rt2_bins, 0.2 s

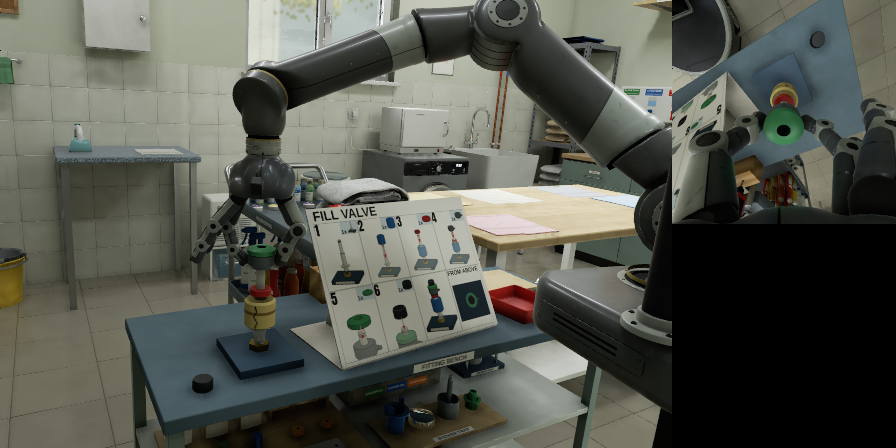R 419 535 979, 0 0 -100, 33 94 0, 43, tips 0 -34 176, 30 106 171, 0 31 178, -30 106 171. Camera -482 702 1259, 92 -31 -23, -31 -95 5

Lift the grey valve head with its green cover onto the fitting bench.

0 128 132 148 128 128 124 208 128 128 128 128 124 130 128 128 128 128 124 129
